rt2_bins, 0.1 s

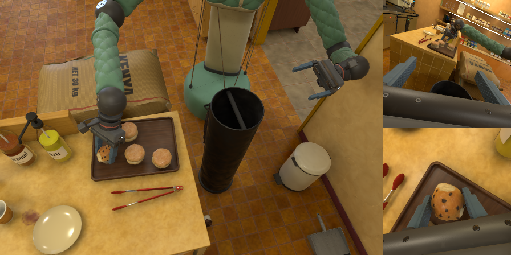R 1101 -266 925, 47 -11 -87, -38 -92 -8, 56. L 710 340 1057, 54 -84 -7, -83 -55 14, 110. Camera 1423 85 1744, -52 -10 -85, -25 97 4

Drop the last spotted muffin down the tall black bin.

0 128 128 134 128 128 128 133 128 128 128 128 128 128 0
